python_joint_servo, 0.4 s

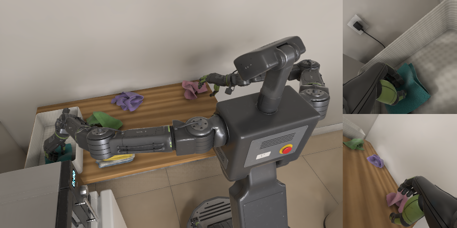R joints 76 42 -90 121 24 -45 62, 481 -4 1020, 32 27 -91, 69 59 42, 57, tips 15 11 124, 21 83 126, 4 83 126, -12 83 122, -28 85 109. L joints 87 79 -110 56 64 -59 81, 379 768 936, 0 0 -100, -2 -100 0, 12, tips 15 -33 124, 21 -60 125, 4 -60 125, -13 -61 122, -28 -63 109. Torso joints 477. Base. Camera -444 442 1863, 68 -19 -71, -29 -95 -3
right.servo_j([1.323, 0.724, -1.575, 2.107, 0.426, -0.787, 1.088])
right.gripper.move(0.057)
right.move_thumb(0.015, 0.011, 0.124)
right.move_index(0.021, 0.083, 0.126)
right.move_middle(0.004, 0.083, 0.126)
right.move_ring(-0.012, 0.083, 0.122)
right.move_little(-0.028, 0.085, 0.109)
left.servo_j([1.524, 1.383, -1.926, 0.979, 1.119, -1.029, 1.409])
left.gripper.move(0.012)
left.move_thumb(0.015, -0.033, 0.124)
left.move_index(0.021, -0.060, 0.125)
left.move_middle(0.004, -0.060, 0.125)
left.move_ring(-0.013, -0.061, 0.122)
left.move_little(-0.028, -0.063, 0.109)
torso.move(0.477)
base.move(0.000, 0.000, 0.000)

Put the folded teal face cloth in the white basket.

right.servo_j([1.324, 0.722, -1.575, 2.106, 0.427, -0.788, 1.088])
right.move_thumb(0.015, 0.010, 0.125)
right.move_ring(-0.013, 0.083, 0.122)
left.servo_j([1.553, 1.397, -1.907, 0.997, 1.103, -1.067, 1.389])
left.gripper.move(0.028)
left.move_thumb(0.015, -0.023, 0.124)
left.move_index(0.022, -0.071, 0.125)
left.move_middle(0.004, -0.071, 0.125)
left.move_ring(-0.012, -0.070, 0.121)
left.move_little(-0.028, -0.071, 0.109)
